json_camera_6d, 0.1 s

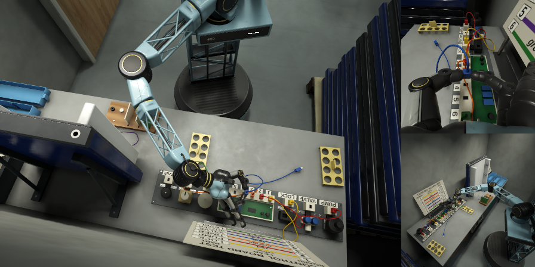R 187 244 998, 86 35 37, -22 91 -34, 13, tips 0 -21 158, 30 125 157, 0 15 159, -30 126 155. Base. Camera 1140, -3 -37 -93
{"arm": {"position": [0.187, 0.244, 0.998], "rotation": [0.452, -0.209, -0.867, -0.224, 0.914, -0.337], "gripper": 0.013, "thumb": [0.000, -0.021, 0.158], "index": [0.030, 0.125, 0.157], "middle": [0.000, 0.015, 0.159], "ring": [-0.030, 0.126, 0.155]}, "base": [0.000, 0.000, 0.000]}

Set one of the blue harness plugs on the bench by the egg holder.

{"arm": {"position": [0.188, 0.248, 1.006], "rotation": [0.455, -0.207, -0.866, -0.226, 0.914, -0.338], "gripper": 0.000, "thumb": [0.000, -0.004, 0.147], "index": [0.030, 0.125, 0.157], "middle": [0.000, -0.013, 0.141], "ring": [-0.030, 0.127, 0.155]}, "base": [0.000, 0.000, 0.000]}
